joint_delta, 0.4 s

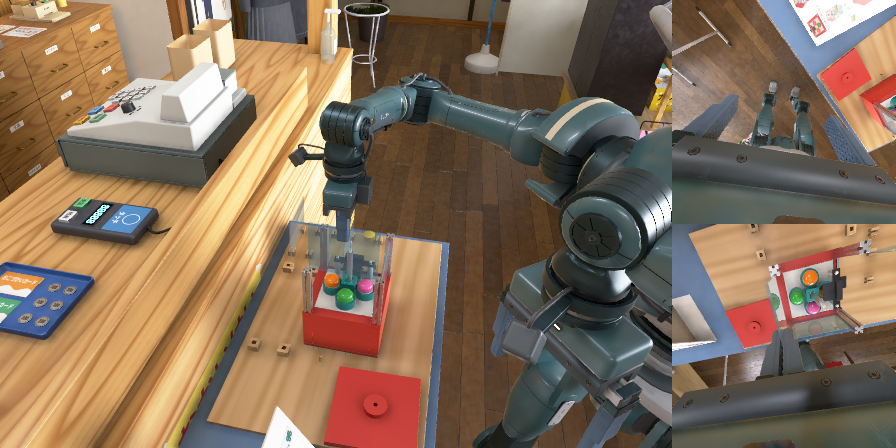R joints 82 72 -69 110 -87 104 -104, 406 -350 321, 0 1 -100, -61 -79 0, 2. L joints 112 30 -82 99 -68 105 -106, 406 94 448, 0 0 -100, 0 -100 0, 110. Torso joints 491. Base. Camera 717 275 876, -34 -72 -61, -91 42 1

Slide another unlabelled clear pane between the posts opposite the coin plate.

R489503495502494486497498 B500500500
